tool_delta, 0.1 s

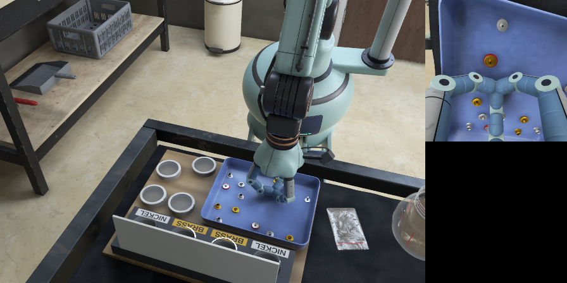R 128 650 574, 0 100 0, -58 0 -81, 0, tips 0 -8 131, 6 3 131, -6 4 131. Base. Camera 668, 0 66 75, 100 0 0

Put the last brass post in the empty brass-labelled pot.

R495511477500500498500t500507495i490495493m510494492 B500500500
